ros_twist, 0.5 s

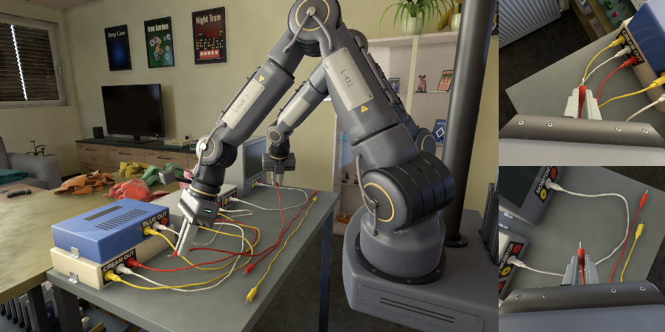R 471 -214 858, 20 -36 -91, -87 -49 0, 11. L 471 308 857, 22 34 -91, 83 -56 -1, 11. Base. Camera 66 745 1180, 46 -85 -24, -88 -47 -2

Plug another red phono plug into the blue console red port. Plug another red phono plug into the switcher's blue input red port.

right_twist: {linear: {x: 0.067, y: 0.100, z: 0.037}, angular: {x: 0.00, y: -0.01, z: 0.66}}
right_gripper: {position: 0.000}
left_twist: {linear: {x: 0.080, y: -0.078, z: 0.038}, angular: {x: 0.00, y: -0.01, z: -0.71}}
left_gripper: {position: 0.000}
cmd_vel: {linear: {x: 0.000, y: 0.000}, angular: {z: 0.000}}
